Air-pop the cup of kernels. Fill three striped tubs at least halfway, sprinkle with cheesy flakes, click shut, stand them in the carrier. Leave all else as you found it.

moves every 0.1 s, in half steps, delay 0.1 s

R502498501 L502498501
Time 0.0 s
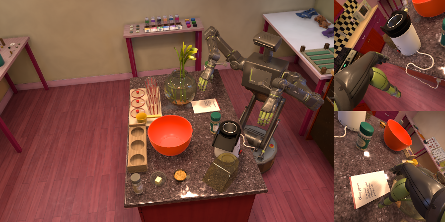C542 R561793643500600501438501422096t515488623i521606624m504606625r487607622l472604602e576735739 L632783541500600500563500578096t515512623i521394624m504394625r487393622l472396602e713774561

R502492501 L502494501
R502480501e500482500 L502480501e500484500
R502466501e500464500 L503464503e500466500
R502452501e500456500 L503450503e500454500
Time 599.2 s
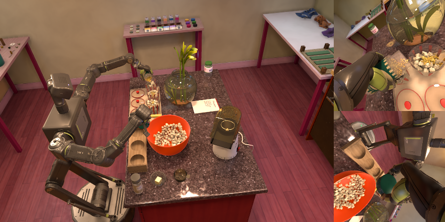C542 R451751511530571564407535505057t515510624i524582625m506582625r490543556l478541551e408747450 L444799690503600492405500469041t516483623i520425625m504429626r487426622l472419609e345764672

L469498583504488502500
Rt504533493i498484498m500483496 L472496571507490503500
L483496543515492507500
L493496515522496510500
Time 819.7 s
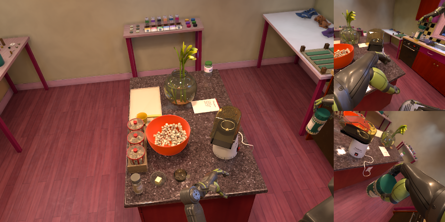C542 R688739497493599512432487572057t515510624i524582626m506581625r490543556l478541551e759746453 L552765416573568503485520403085t515504625i524404626m507404625r490460566l478461560e530781332

B501493506
B501492507
B501491507
B502491507
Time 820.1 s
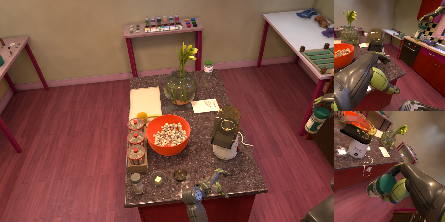C542 R688739500493599512430487571057t515510624i524582626m506581625r490543556l478541551e759746456 L554765416573568504487520403085t515504625i524404626m507404625r490460566l478461560e533781332

B502491508
B501490509
B501490509
B501490509
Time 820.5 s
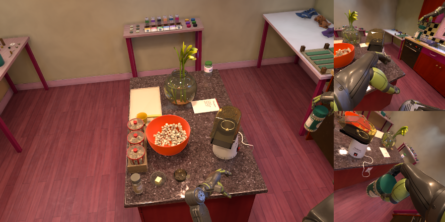C542 R688739503493599512429487569057t515510624i524582626m506581625r490543556l478541551e761746461 L556765416573568506489520403085t515504625i524404626m507404625r490460566l478461560e537781331

B502491508
B501491508
B501492507
B501493506
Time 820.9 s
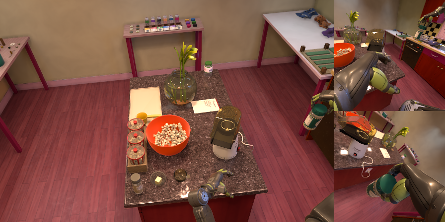C542 R688739506493599512427487567057t515510624i524582626m506581625r490543556l478541551e761746466 L558765416573568508492520402085t515504625i524404626m507404625r490460566l478461560e541781330

B501494505
Ri498484498m501484496 B501496504
B500497502
hold
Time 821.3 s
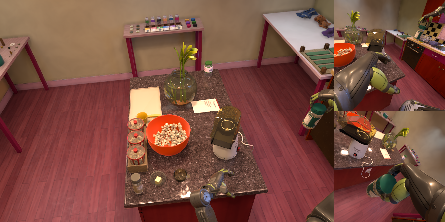C542 R688739508492599512426487566057t515510624i524582626m506581625r490543556l478541551e762746469 L559765416573568509493520402085t515504625i524404626m507404625r490460566l478461560e544781330

B500499501
B501499502
B501497503
B501495504
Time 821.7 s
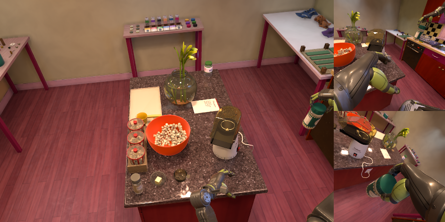C542 R688739508492599512426486566057t515510624i524582626m506581625r490543556l478541551e762746470 L559765415573568509493520402085t515504625i524404626m507404625r490460566l478461560e545781330

B501493505
B501492506
B501492507
B501491508
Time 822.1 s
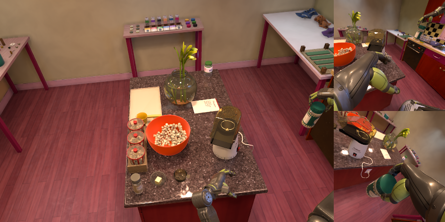C542 R688739510492599512425487564057t515510624i524582626m506581625r490543556l478541551e763746473 L561765416572568510495520402085t515504625i524404626m507404625r490460566l478461560e547781330

B501490509
B501490509
B502490509
B502490509
